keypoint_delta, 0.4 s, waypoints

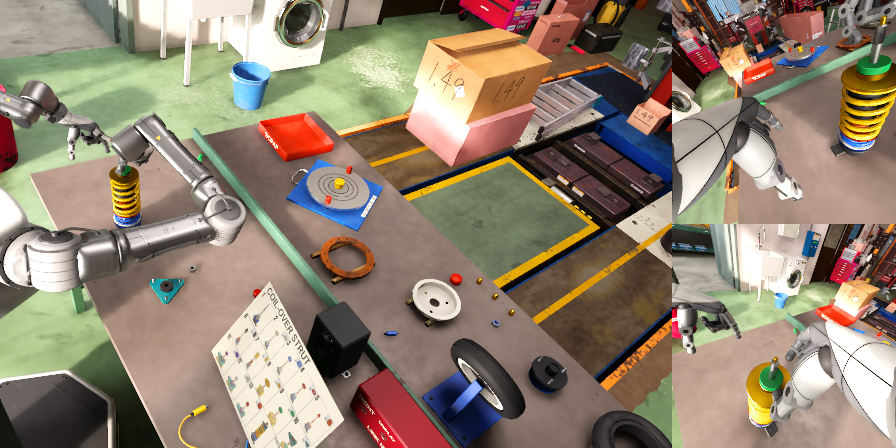R -415 1085 1266, -36 93 12, 33 0 94, 32, tips 14 17 124, 16 84 125, 6 47 80, -11 43 71. L -572 1165 1388, 16 96 -21, -79 0 -62, 65, tips 10 4 134, 16 -106 135, 7 -47 80, -11 -43 71. Base. Camera 2171, 15 68 72, 98 -21 0

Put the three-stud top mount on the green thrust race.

R549502456502501504499501495t500500500i500500500m500500500r500500500 L500500500500500500500500500t500501500i500499500m500500500r500500499 B500500500
